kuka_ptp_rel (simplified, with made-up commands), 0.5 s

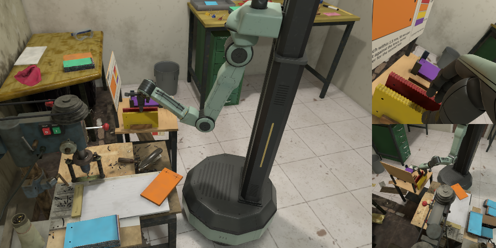R joints -7 11 115 -43 -103 61, 580 -77 660, 15 -8 -99, 33 -94 13, 26, tips 20 33 149, 30 79 149, 8 79 150, -13 49 80. Torso joints 379. Base. Camera 60 1142 1561, 16 -77 -62, -97 -23 3

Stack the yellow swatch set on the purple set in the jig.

PTP_REL {A1 -3.36, A2 -0.10, A3 -12.22, A4 -7.97, A5 5.65, A6 5.99}
GRIP(26.0)
